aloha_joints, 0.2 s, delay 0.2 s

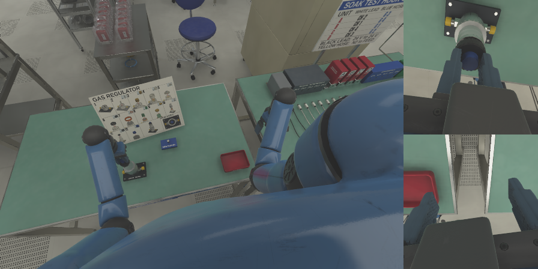R joints 43 11 100 0 -111 -43, 385 -496 177, 0 0 -100, 0 -100 0, 94. L joints -3 10 100 0 -111 -7, 491 196 175, 0 0 -100, -17 -99 0, 25. Torso joints 828. Base. Camera 91 -25 916, 45 -19 -87, -39 -92 0
[-0.048, 0.178, 1.751, 0.002, -1.929, -0.123, 0.27, 0.743, 0.188, 1.745, 0.000, -1.933, -0.743, 1.00, 0.828, 0.000, 0.000, 0.000]

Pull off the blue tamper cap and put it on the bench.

[-0.049, 0.180, 1.759, 0.002, -1.939, -0.122, 0.00, 0.744, 0.188, 1.745, 0.000, -1.932, -0.744, 1.00, 0.828, 0.000, 0.000, 0.000]
